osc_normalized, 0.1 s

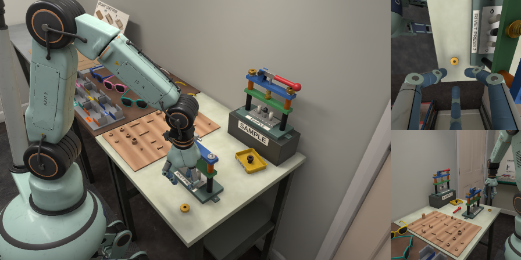R 244 -245 129, 0 1 -100, 84 -55 0, 40, tips 0 -28 147, 24 14 147, -24 14 147. Base. Camera -127 -754 813, 50 61 -61, 78 -63 0

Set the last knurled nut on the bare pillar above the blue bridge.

[-0.002, -0.005, -0.099, -0.001, 0.001, 0.009, 0.43, 0.000, 0.000, 0.000, 0.000, 0.000, 0.000, 0.000, 0.000, 0.000, 0.000, 0.000, 0.000]
